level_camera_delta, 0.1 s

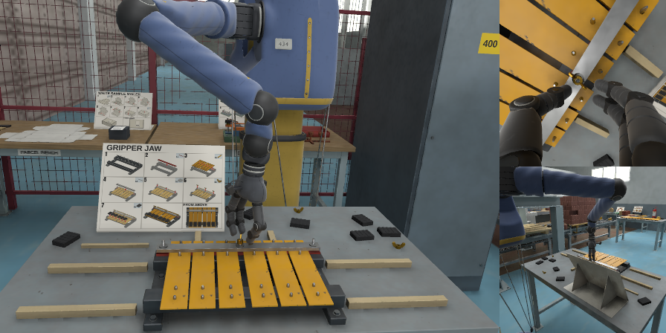R 8 505 992, -9 100 -1, -58 -4 81, 38, tips 0 -31 177, 15 29 178, -15 29 178. Base. Camera 607, 1 30 95, 100 -5 0

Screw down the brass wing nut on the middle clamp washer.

R500498500500500500501t500500500i500500500m500499500 B500500500
